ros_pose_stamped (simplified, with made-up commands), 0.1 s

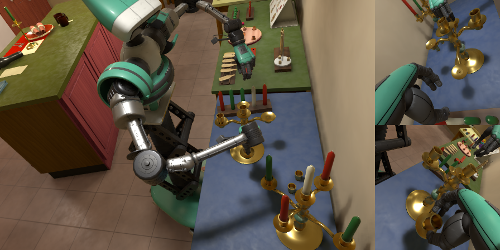R 428 -212 205, 1 3 -100, -21 98 2, 37, tips 15 21 124, 24 72 125, 6 72 125, -10 40 66, -21 39 59. L 399 166 274, 0 1 -100, -50 87 1, 42, tips 16 -18 124, 23 -75 125, 6 -75 125, -10 -40 66, -21 -39 60. Base. Camera 503 -861 1022, -29 65 -70, 96 20 -22
right_pose: {position: {x: 0.4277, y: -0.2121, z: 0.2051}, orientation: {x: -0.104, y: 0.994, z: 0.013, w: 0.006}}
right_gripper: {position: 0.0366}
right_thumb: {thumb_x: 0.0148, thumb_y: 0.0208, thumb_z: 0.1243}
right_index: {index_x: 0.0242, index_y: 0.0725, index_z: 0.1250}
right_middle: {middle_x: 0.0057, middle_y: 0.0723, middle_z: 0.1251}
right_ring: {ring_x: -0.0097, ring_y: 0.0398, ring_z: 0.0659}
right_little: {little_x: -0.0215, little_y: 0.0388, little_z: 0.0595}
left_pose: {position: {x: 0.3986, y: 0.1656, z: 0.2738}, orientation: {x: 0.256, y: -0.967, z: -0.005, w: 0.001}}
left_gripper: {position: 0.0422}
left_thumb: {thumb_x: 0.0157, thumb_y: -0.0179, thumb_z: 0.1241}
left_index: {index_x: 0.0232, index_y: -0.0751, index_z: 0.1252}
left_middle: {middle_x: 0.0060, middle_y: -0.0751, middle_z: 0.1255}
left_ring: {ring_x: -0.0098, ring_y: -0.0405, ring_z: 0.0657}
left_little: {little_x: -0.0212, little_y: -0.0387, little_z: 0.0598}
base: {forward: 0.0000, left: 0.0000, turn_left: 0.000}

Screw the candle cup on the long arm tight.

right_pose: {position: {x: 0.4277, y: -0.2120, z: 0.2045}, orientation: {x: -0.349, y: 0.937, z: 0.009, w: 0.007}}
right_gripper: {position: 0.0364}
right_thumb: {thumb_x: 0.0147, thumb_y: 0.0207, thumb_z: 0.1245}
right_index: {index_x: 0.0242, index_y: 0.0733, index_z: 0.1250}
right_middle: {middle_x: 0.0057, middle_y: 0.0715, middle_z: 0.1251}
right_ring: {ring_x: -0.0097, ring_y: 0.0398, ring_z: 0.0660}
right_little: {little_x: -0.0210, little_y: 0.0392, little_z: 0.0595}
left_pose: {position: {x: 0.3983, y: 0.1658, z: 0.2738}, orientation: {x: 0.255, y: -0.967, z: -0.005, w: 0.001}}
left_thumb: {thumb_x: 0.0157, thumb_y: -0.0177, thumb_z: 0.1240}
left_index: {index_x: 0.0231, index_y: -0.0756, index_z: 0.1252}
left_ring: {ring_x: -0.0099, ring_y: -0.0406, ring_z: 0.0653}
left_little: {little_x: -0.0209, little_y: -0.0387, little_z: 0.0599}
